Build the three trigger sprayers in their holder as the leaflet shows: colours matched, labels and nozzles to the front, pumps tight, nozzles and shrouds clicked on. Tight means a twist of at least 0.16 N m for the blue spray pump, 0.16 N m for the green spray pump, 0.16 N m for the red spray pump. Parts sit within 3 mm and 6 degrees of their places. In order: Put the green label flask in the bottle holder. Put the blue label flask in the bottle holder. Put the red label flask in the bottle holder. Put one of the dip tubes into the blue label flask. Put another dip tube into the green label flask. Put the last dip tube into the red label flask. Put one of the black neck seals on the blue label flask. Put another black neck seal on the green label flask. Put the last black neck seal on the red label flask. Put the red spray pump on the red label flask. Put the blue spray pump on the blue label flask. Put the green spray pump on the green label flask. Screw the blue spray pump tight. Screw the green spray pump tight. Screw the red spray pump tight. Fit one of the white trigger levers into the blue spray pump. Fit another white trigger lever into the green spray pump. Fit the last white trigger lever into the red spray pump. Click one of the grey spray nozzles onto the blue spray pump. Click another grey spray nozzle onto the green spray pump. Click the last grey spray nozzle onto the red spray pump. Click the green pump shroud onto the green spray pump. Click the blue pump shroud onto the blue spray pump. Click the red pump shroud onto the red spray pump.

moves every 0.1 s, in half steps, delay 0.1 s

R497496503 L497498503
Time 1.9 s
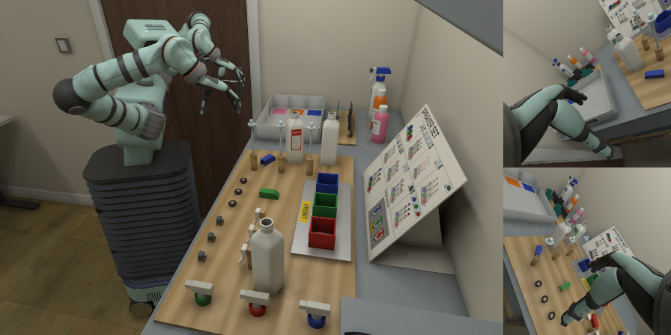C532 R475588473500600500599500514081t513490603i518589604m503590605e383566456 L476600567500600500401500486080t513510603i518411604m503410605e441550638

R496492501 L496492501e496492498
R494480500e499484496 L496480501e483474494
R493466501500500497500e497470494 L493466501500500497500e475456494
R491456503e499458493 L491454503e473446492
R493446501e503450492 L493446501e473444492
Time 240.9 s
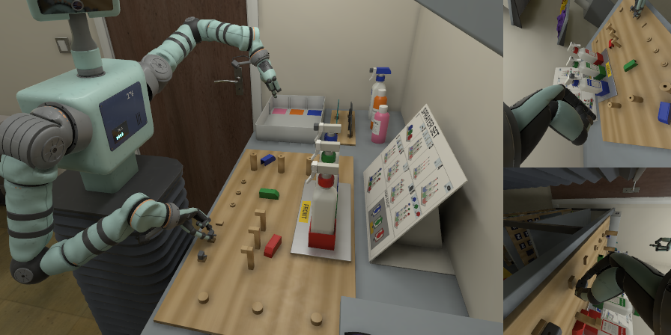C532 R467651417569571482525500597005t512527604i516552606m506537557e368645387 L517595520532594512464500593000t518463567i514460605m505463562e445550587

R550436518e595516504
R569428526e624510506
R581424530t503519493m500500498e643496497
R587424530500498500500e649478483
R588426532e643462480
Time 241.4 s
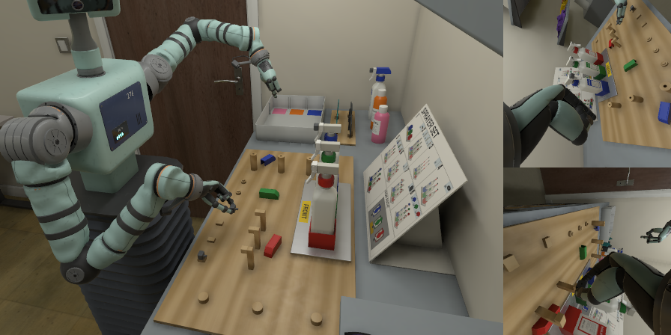C532 R487632425568571483524500597005t512527604i513552605m506537554e402645386 L518595520532594512464500593000t518463567i514460605m505463562e445550587

R590428533m500501499e636448481
R590428533e623442496
R590430533e613430494
R591430535e603426501
R590432533501498499500e593420505
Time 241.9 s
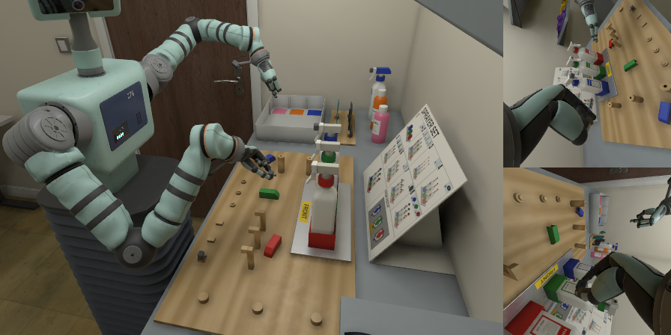C532 R510615433568571482524501597005t512527604i513552605m506538553e431631384 L518595520532594512464500593000t518463567i514460605m505463562e444550587

R584436530e579420505
R574442526e563430514
R550458518e542452518
R529472511e524466505
R514484503e511480497
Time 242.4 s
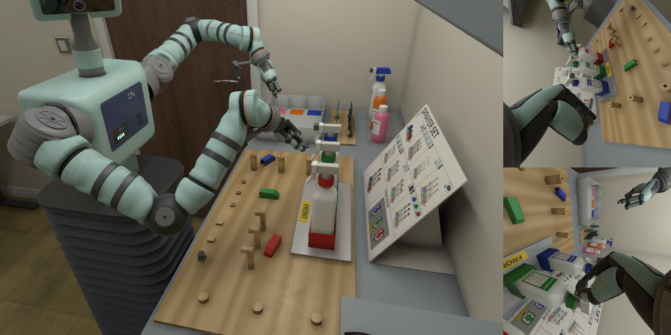C532 R531600441568571483524500597005t513527604i513552605m506538553e452609387 L518595520532594512464500593000t518463567i514460605m505463562e444550587

hold
hold
R497498497501500499500
hold
R497498500
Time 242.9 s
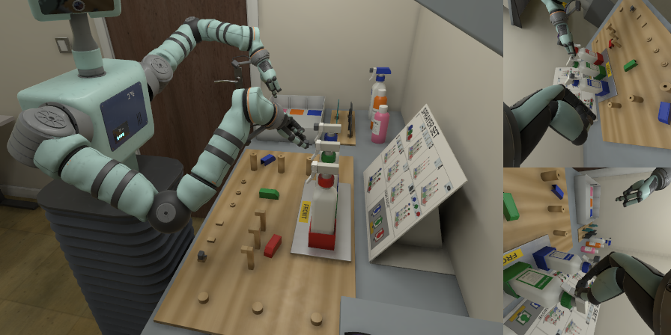C532 R531600441569571484524500597005t513527604i513552605m506538553e453609387 L518595520532594512464500593000t518463567i514460605m505463562e444550587

hold
hold
R499496499
R501498499501500501500
R506498497503500503500
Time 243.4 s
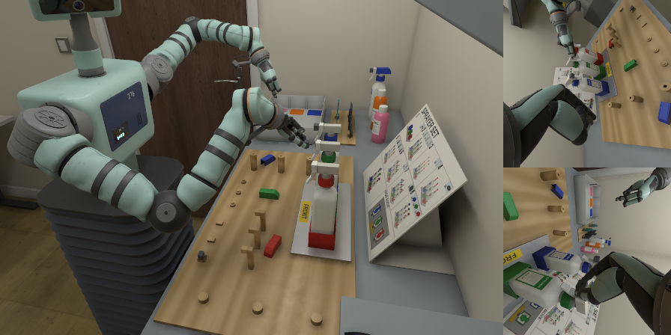C532 R532600441569571484524499597005t513527604i513552605m506538553e453609387 L517595520532594512464500593000t518463567i514460605m505463562e444550587

R510496496
R513494496501498504500
R516494496503500506500
R517492495
R519494493501500501500
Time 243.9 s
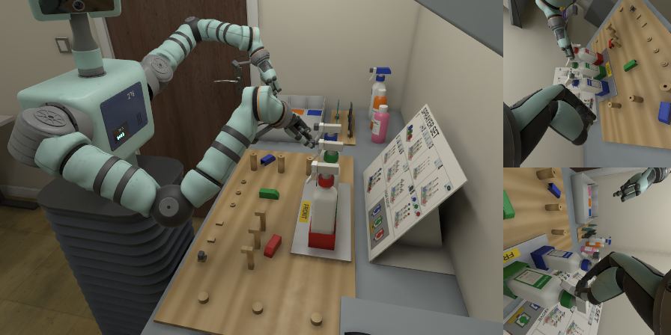C532 R536600441566574485523498597005t513527604i513552605m506538553e454606388 L517595520532594512464500593000t518463567i514460605m505463562e444550587

R516496493
R513500493
hold
hold
R499500496
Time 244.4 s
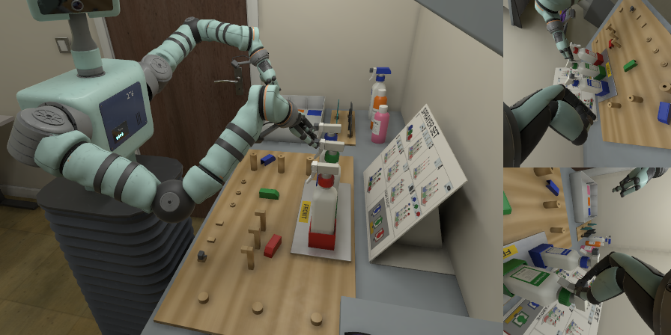C532 R538599440565574486523498597005t515527604i513552605m506538553e456604389 L517594520532594512464500593000t518463567i514460605m505463562e445550587

R494500497
R490502498499500499500
R483502500499500496500
R483502500497500494500
R487500501499500496500
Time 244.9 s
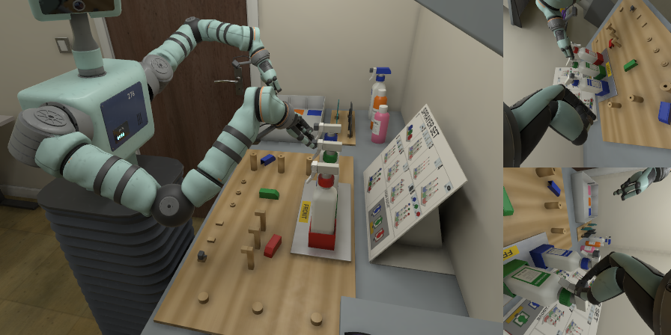C532 R536600441567573485523498597005t514527604i513552605m506538553e455606388 L518595520532594512464500593000t518463567i514460605m505463562e444550587

R492500500
hold
hold
Rt501514496i503486495
Rt500505499i501495499
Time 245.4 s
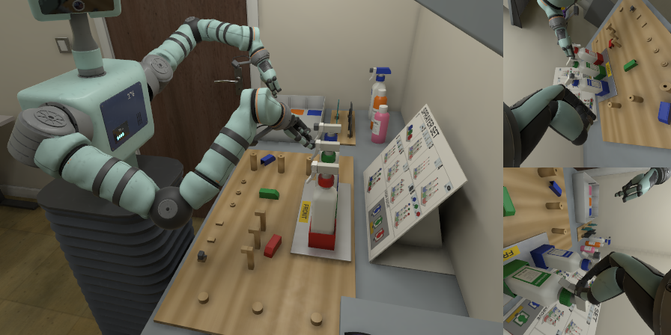C532 R535600441568572485523499597005t514527604i513552605m506538553e454607387 L517595520532594512464500593000t518463567i514460605m505463562e444550587

Rt500499500i500501500
Rt500499500
Rt500499500i499502500
Rt501498500i500502500
Rt500495500i500506500m500500501
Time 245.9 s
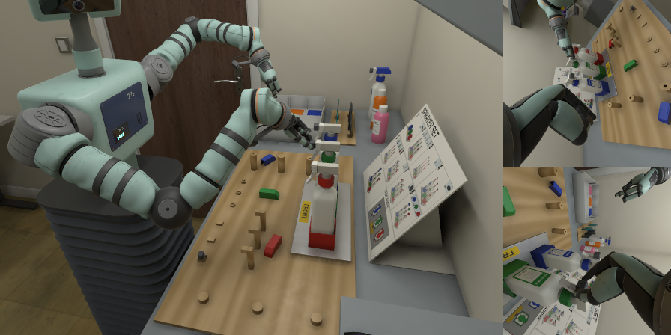C532 R535600441568572485523499597009t513525605i513554606m506538553e454607387 L518595520532594512464500593000t518463567i514460605m505463562e444550587

Rt500493500i500506500m500499504
Rt499495500m500500505
Rm499500505
Rm499500505
Rm500499504
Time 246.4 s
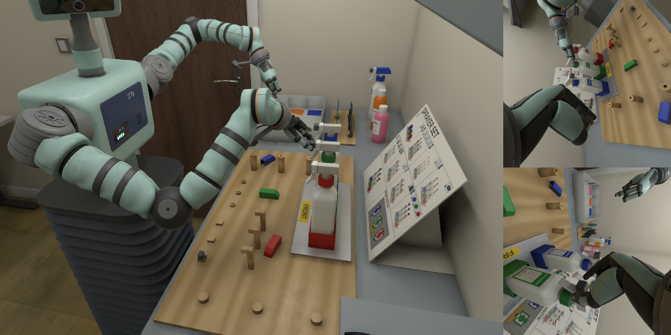C532 R535600441568572485523499597018t513519605i513561606m505537558e454607387 L517595520532594512464500593000t518463567i514460605m505463562e444550587

R496496498m500500502
R492490500m500500502
R482486501
R462488495
R442494486
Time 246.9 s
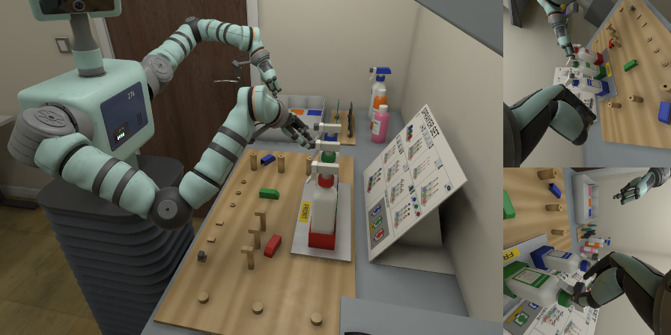C532 R532599441568572485523498597018t513518605i513561606m505536562e454607387 L518595520532594512464500593000t518463567i514460605m505463562e444550587

R424512473
R412532462e446554460
R405548455499502499500e429564457
R402556449e416562453
R402562449e408558452
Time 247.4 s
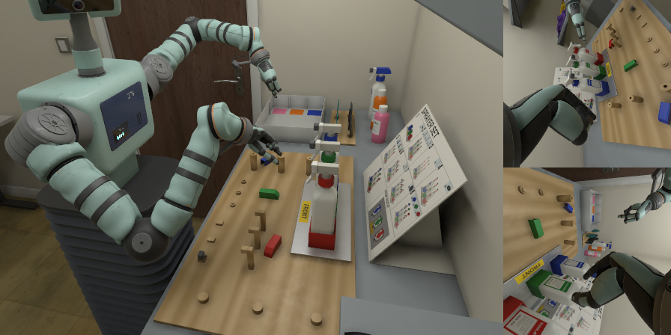C532 R510607432569571484524499597018t513518605i513561606m505536562e441619377 L517595520532594512464500593000t518463567i514460605m505463562e444550587

R405564449e396554455
R407566448e385548460
R408568447499500501500e372540467
R409568448e361532472
R409568448499502501500e353518476
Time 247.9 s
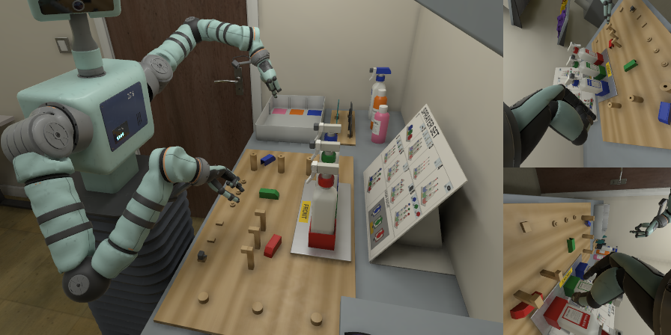C532 R485625419569571484524499597018t513518605i513561606m505536562e410634365 L518595520532594512464500593000t518463567i514460605m505463562e444550587

R415564451e355506484
R423558457e360510518
R441542467e385554629
R461528476e433576729
R471524484e476548724
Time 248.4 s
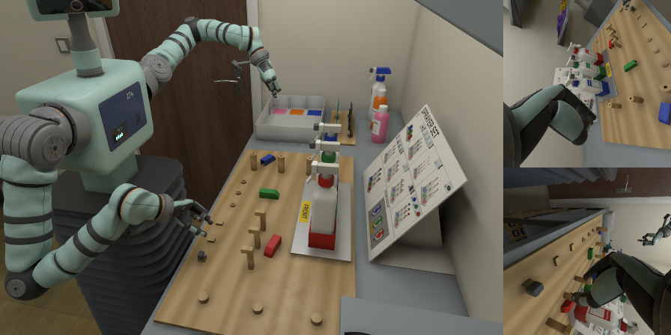C532 R464641407569571484524499597018t513518605i513561606m505536562e370645388 L517594519532594512464500593000t518463567i514460605m505463562e445550587

R475522488e485512635
R475518485e472496540
R474516484e461490488
R472518482e454486472
R471516484e451482472
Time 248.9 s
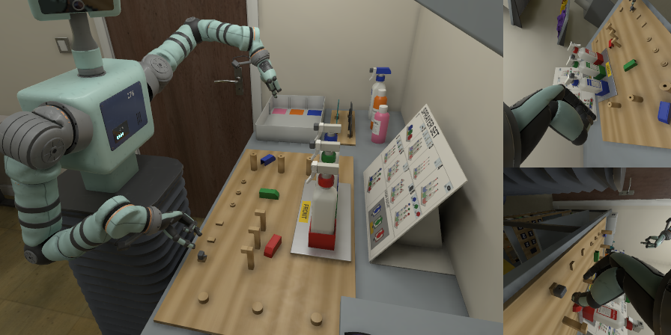C532 R457646403568571483525500597018t513518605i513561606m505536562e361645401 L517594520532594512464500593000t518463567i514460605m505463562e445550587

R476512489499500499500e461486479
Re482494490
hold
hold
hold
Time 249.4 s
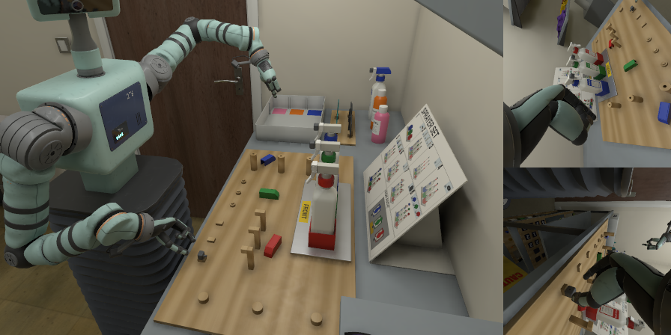C532 R455648402569570482525500597018t513518605i513561606m505536562e356643398 L517595520532594512464500593000t518463567i514460605m505463562e445550587

R497498497
hold
hold
hold
R503500497
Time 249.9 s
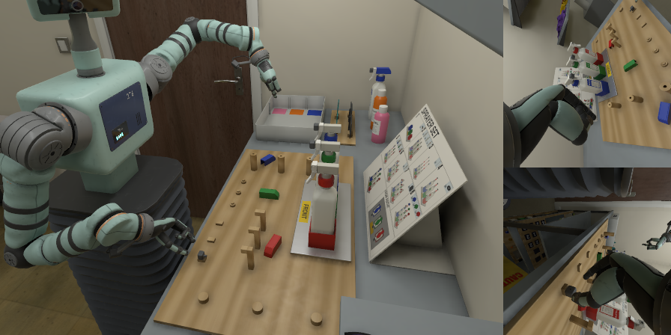C532 R454648402569570482525500597018t513518605i513561606m505536562e355643398 L517595520532594512464500593000t518463567i514460605m505463562e445550587

R507504496e503498483
R513512493e505496470
R517518492e509500478
R519518491e513504493
R517516492
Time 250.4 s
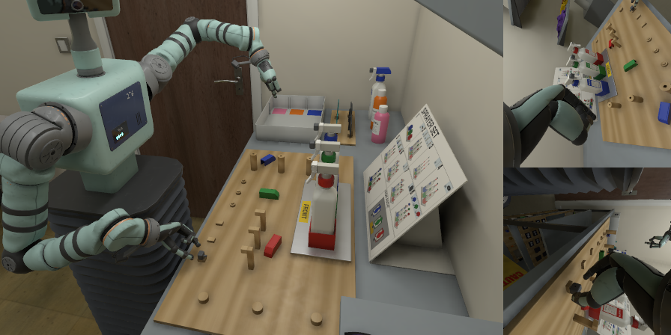C532 R458652401569571483525500597018t513518605i513561606m505536562e357643394 L517595520532594512464500593000t518463567i514460605m505463562e445550587

R511510495
R506506497
hold
hold
R499498499
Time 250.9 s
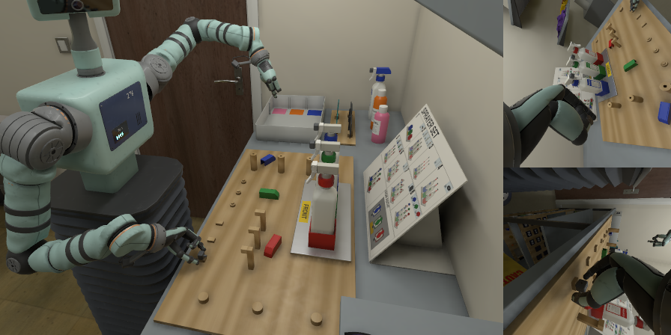C532 R461654400569570482525500597018t513518605i513561606m505536562e359643394 L517595520532594512464500593000t518463567i514460605m505463562e445550587

hold
hold
hold
Rt500506500i500493500
hold
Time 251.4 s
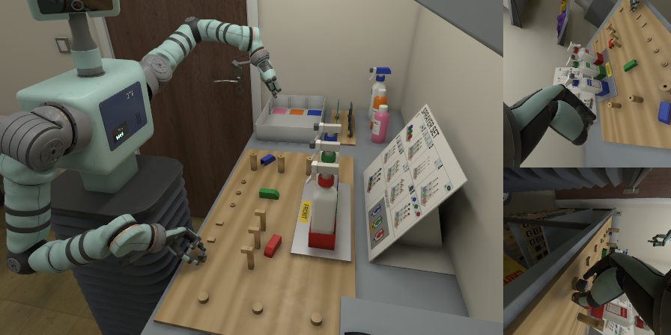C532 R461654400569571482525500597018t513518605i513561606m505536562e359644394 L517595520532594512464500593000t518463567i514460605m505463562e445550587

Ri500493500
Rt500505500i501493500
Rt500504500i501493500
Rt500501499i501495499
Rt500507498i501491497m500500499
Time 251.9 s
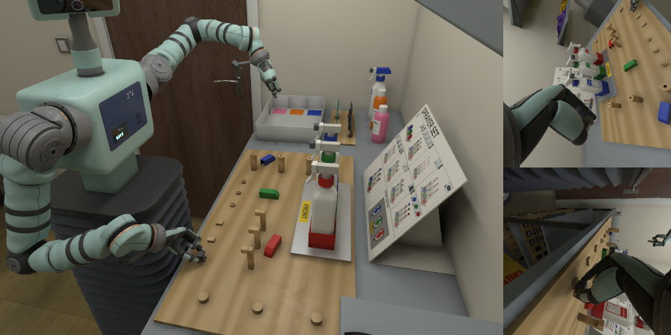C532 R461654400569570482525500597008t513524605i513552606m505536563e359644394 L517595520532594512464500593000t518463567i514460605m505463562e445550587

Rt501515495i502485494m500500497
Rt502521493i503482492
Rm500500497
R499494499t502521493i503482493m500500497
R500488500
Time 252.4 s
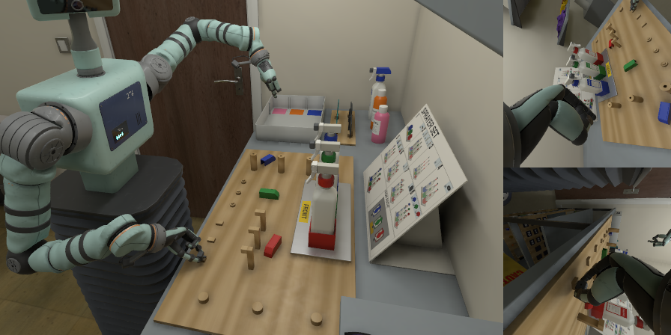C532 R461654400569571482525500597006t512525604i514550605m505537559e359644394 L517595520532594512464500593000t518463567i514460605m505463562e445550587

R507476502t503520493m500500497
R517462503
R535446508e563512473
R556432513i504481492m500500498e597514466
R573424516e621506459
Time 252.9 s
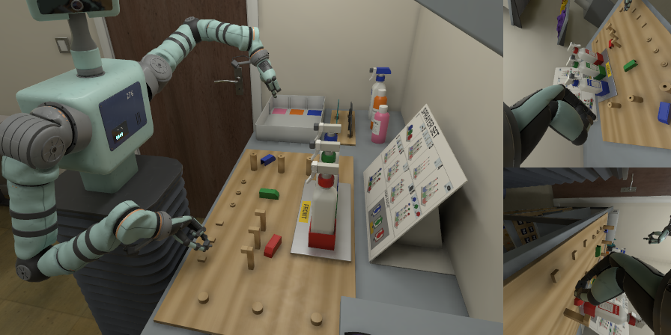C532 R469643402569571482525500597005t513526604i517551606m505537556e373646387 L517595520532594512464500593000t518463567i514460605m505463562e445550587

R582424519e635496462
R586424521t506517494i491482491m500501498e638484471
R586426521t510516494i491481490e635472479
R587426522t512515495e628462486
R589428523t514518494i499480491e620454496
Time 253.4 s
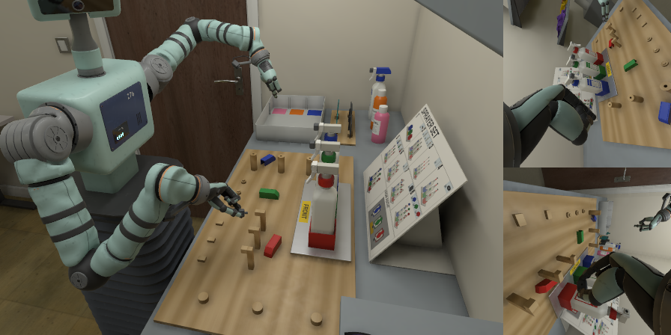C532 R491625407568571482525500597005t509527604i517550606m505538553e403643380 L518595520532594512464500593000t518463567i514460605m505463562e445550587

R589430521t510520493i501482492e612448504
R590430522t504520493i502483493e604442511
R586434521501498499500t498520493e593442517
R577438518e580442518
R559450516t496519493e559452516
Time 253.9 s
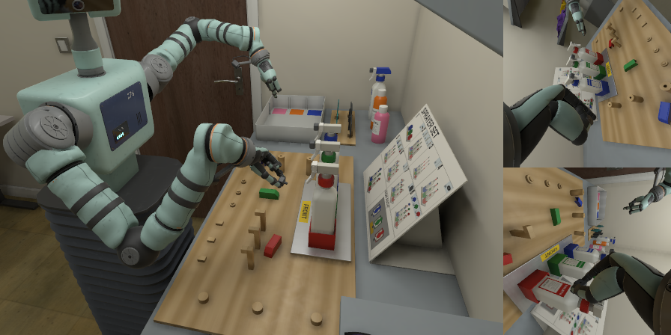C532 R516606413568571483524500597005t521526604i513550605m505538553e434627381 L518595520532594512464500593000t518463567i514460605m505463562e444550587

R538464511e536466512
R520480503e518482508
Rt496518493i504481492
R497496497499500499500
hold
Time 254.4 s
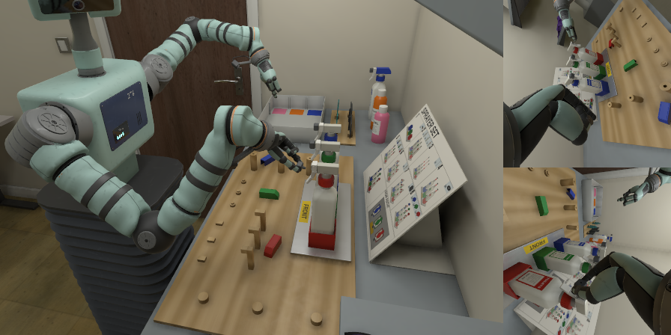C532 R524600415568571483524500597005t518526604i513550606m505538553e444619383 L517595520532594512464500593000t518463567i514460605m505463562e444550587

hold
hold
R497498500499498499500
R497498500496494498500t498519493
R496498498490490498500
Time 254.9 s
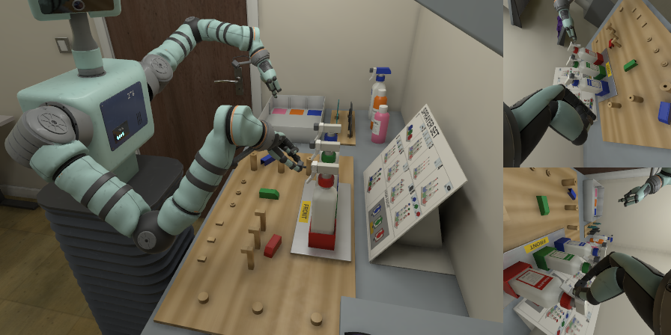C532 R524600415569570483522502598006t516526604i513550606m505538553e444619383 L518595520532594512464500593000t518463567i514460605m505463562e444550587

R496496498484488498500
R497496500483486497500
R497496500483484497500
R497496500483484497500
R497496500483486497500
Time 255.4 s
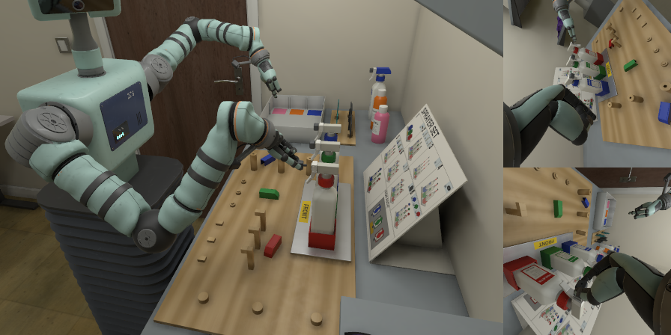C532 R524600415573565482509517598006t514526604i513551606m505538553e445616380 L518595520532594512464500593000t518463567i514460605m505463562e444550587

R497496500487490498500
R497498500493494498500
hold
hold
R497496497500500500500
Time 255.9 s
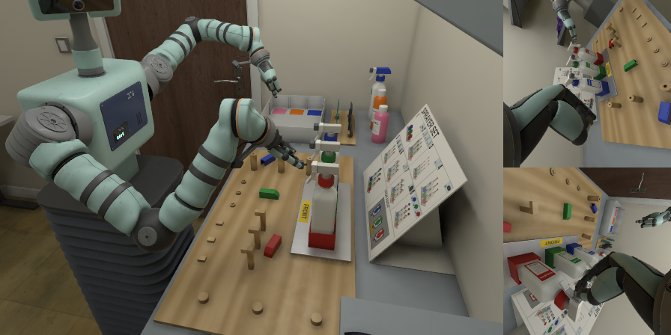C532 R524600416575563482504524597006t514526604i513551606m505538553e446615380 L518595520532594512464500593000t518463567i514460605m505463562e444550587

hold
hold
R496496498503502500500
R496496498506502500500
R496498498508504500500
